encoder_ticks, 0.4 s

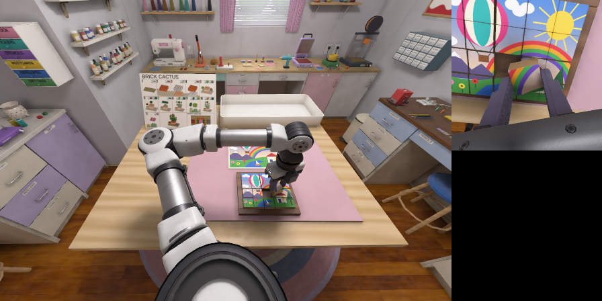R joints -30 92 82 128 84 94 64, 548 -212 88, 0 -1 -100, 29 -96 1, 35. Torso joints 642. Base. Camera 251 -5 576, 70 -5 -71, -7 -100 0
1707,3092,2986,3509,3002,3121,2781,35,642,0,0,2048

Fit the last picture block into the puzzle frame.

1651,3073,2995,3546,3020,3125,3038,30,642,0,0,2048
